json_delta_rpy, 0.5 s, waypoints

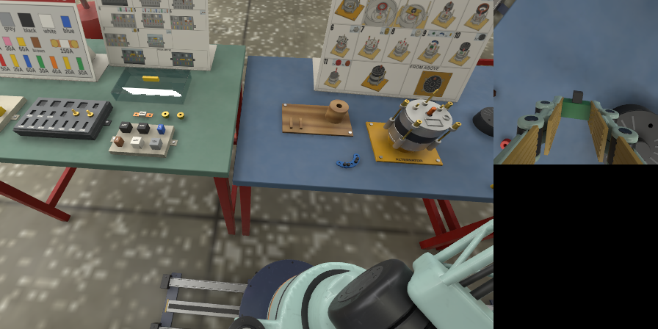R 562 -694 881, 1 -1 -100, 84 54 0, 38. Base. Camera 49 214 1443, 53 3 -85, 7 -100 0

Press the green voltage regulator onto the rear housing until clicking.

{"arm": {"position": {"x": -6.7, "y": 110.4, "z": 80.0}, "rotation": {"roll": 0.5, "pitch": 0.2, "yaw": -35.2}, "grip": 0.16}, "base": {"forward": 0.0, "left": -0.1, "turn_left": 0.0}}
